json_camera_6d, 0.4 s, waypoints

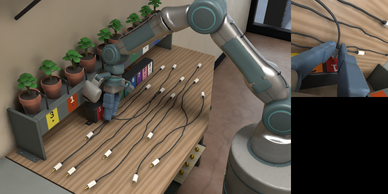R -144 75 1351, -15 93 33, -47 23 -85, 11. Base. Camera 886, 1 -81 -58
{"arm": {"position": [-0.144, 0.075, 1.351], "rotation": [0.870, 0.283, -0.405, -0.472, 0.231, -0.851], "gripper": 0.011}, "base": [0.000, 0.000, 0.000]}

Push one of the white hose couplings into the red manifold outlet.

{"arm": {"position": [-0.157, 0.070, 1.357], "rotation": [0.870, 0.285, -0.403, -0.470, 0.228, -0.853], "gripper": 0.000}, "base": [0.000, 0.000, 0.000]}
